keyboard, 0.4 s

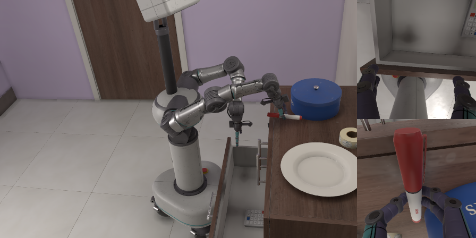R 310 956 1306, 34 94 3, 21 -11 97, 12, tips 0 -14 96, 8 9 97, -8 9 97. L 136 1195 1485, 0 100 0, -22 0 -98, 83, tips 0 50 96, 8 -49 97, -8 -49 97. Camera 1485, -7 57 82, 99 13 0

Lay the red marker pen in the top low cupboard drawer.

R> a5 r14 s1 x12
